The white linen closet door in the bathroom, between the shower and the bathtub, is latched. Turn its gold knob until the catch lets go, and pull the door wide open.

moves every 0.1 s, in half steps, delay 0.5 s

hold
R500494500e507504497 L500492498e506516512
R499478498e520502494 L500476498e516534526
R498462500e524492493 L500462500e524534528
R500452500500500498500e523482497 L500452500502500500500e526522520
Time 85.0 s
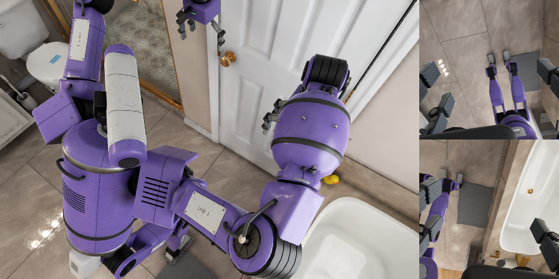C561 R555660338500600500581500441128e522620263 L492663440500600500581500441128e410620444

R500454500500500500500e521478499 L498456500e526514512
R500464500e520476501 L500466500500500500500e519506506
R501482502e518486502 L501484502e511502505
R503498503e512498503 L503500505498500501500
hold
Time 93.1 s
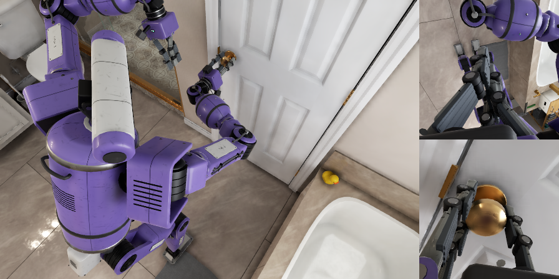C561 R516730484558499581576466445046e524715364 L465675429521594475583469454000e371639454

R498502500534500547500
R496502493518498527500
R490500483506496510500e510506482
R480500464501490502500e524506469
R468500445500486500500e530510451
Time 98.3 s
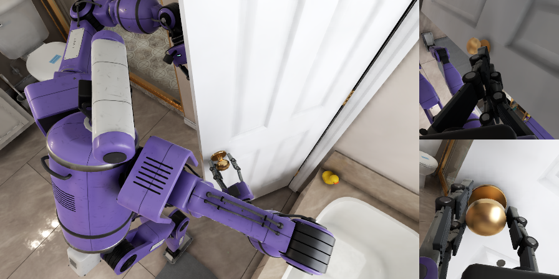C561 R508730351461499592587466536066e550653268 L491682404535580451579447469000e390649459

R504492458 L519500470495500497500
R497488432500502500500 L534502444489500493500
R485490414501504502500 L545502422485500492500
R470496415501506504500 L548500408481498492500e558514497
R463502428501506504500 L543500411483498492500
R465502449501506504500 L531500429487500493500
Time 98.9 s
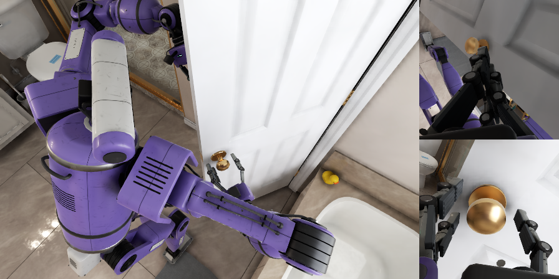C561 R509729349462499592587466536084e550651268 L491682402535579450578446469000e391650459

R469504464501504502500 L521500443489500495500
R472504471501502502500 L516500448491500496500
R471504467500502502500 L519500435491502496500
R466504461500502502500 L525500420489504495500
R464504461500502502500 L530500408487504495500e566510482
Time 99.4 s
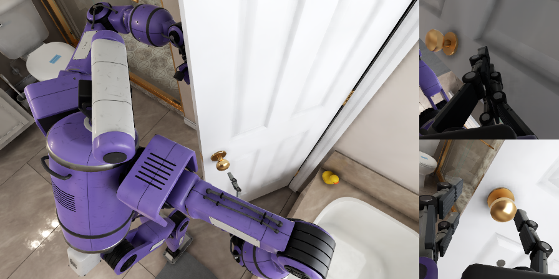C561 R503728329466498594589468532084e548648265 L502683382540570441575438477000e405653459

R466504461499502504500 L535500403487504495500e573506478
R471502467 L540498400487504495500e581510470
R476500472 L543498401485504494500e582514464
R482500479500500502500 L547496402485504492500e579516461
R489500487 L550498409485504492500e578518455
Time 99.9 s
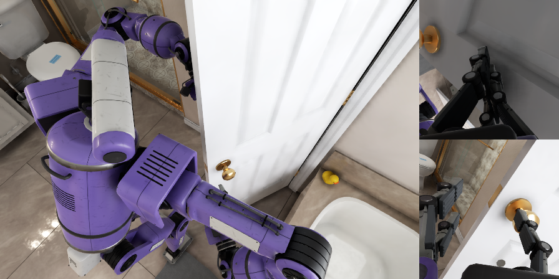C561 R495729319470498595591469528084e547653262 L508683365541562433572433482000e417657457

R495500495 L548496417485504492500
R499500498 L547496429487502495500
L542496442491500496500
L535498455493500496500
L526500469495500497500
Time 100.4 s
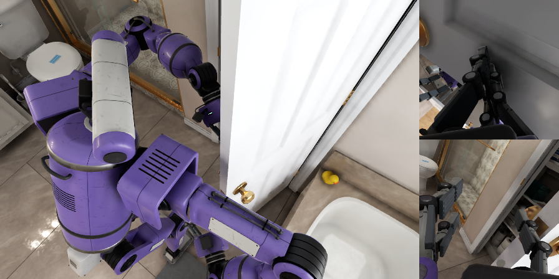C561 R487729311471498596592472527084e546657260 L520683339541551424568428488000e438661448

L516500483497500497500
L510500494499500498500
hold
hold
L500500500
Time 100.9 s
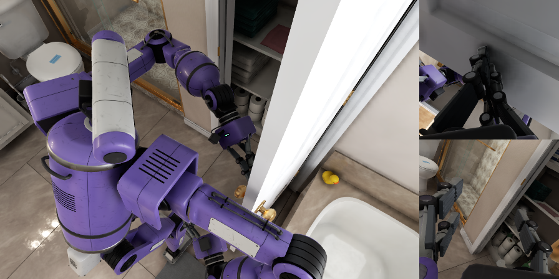C561 R487729310471497596592472527084e546658260 L531682320541540418565424494000e454666436

hold
hold
hold
R498498500
hold
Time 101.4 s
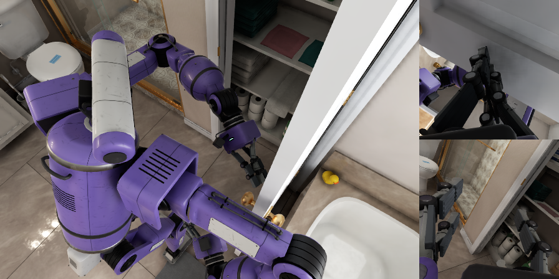C561 R487729310471497596592472527084e546658260 L534682318541538417563423496000e456667434

R498500500
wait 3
L489496514500500500540
L474492531500500500540
L457486554500500500540
L446484565500500500540
L452486557500500500540e441502542
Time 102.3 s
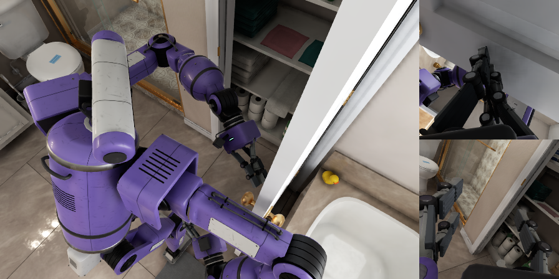C561 R486729310471497596592472527084e546658260 L534682318541539417563423496000e456667434

L467492537500502500540e459502527
L486496517500502500540
L497500503500500502532
hold
hold
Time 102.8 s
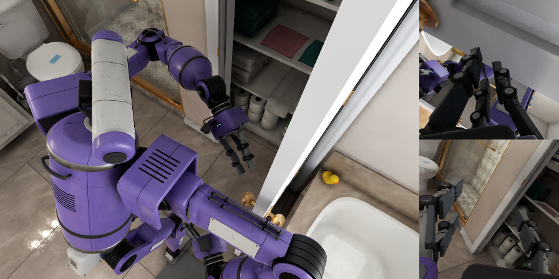C561 R486729310471497596592472527084e546658260 L524679330542538418563423496022e446668443

hold
hold
hold
hold
hold
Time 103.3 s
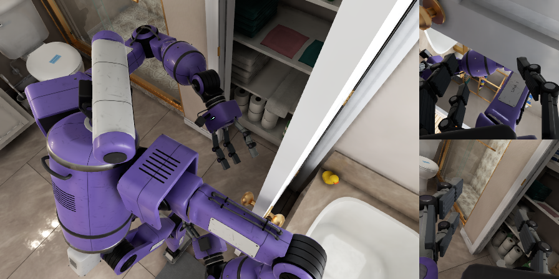C561 R486729310471497596592472527084e546658260 L521678333541539418564423496084e440667446

hold
hold
hold
hold
hold
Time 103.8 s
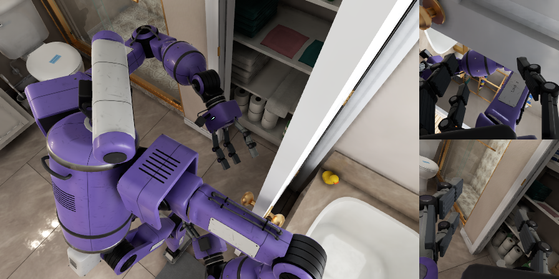C561 R486729310471497596592472527084e546658260 L521678333541539418564423496084e440668446

hold
hold
hold
hold
hold
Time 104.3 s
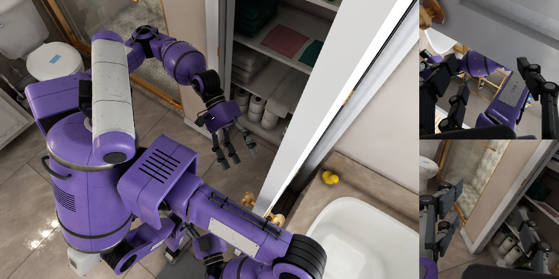C561 R486729310471497596592472527084e546658260 L521678333541539418564423496084e440668446

done
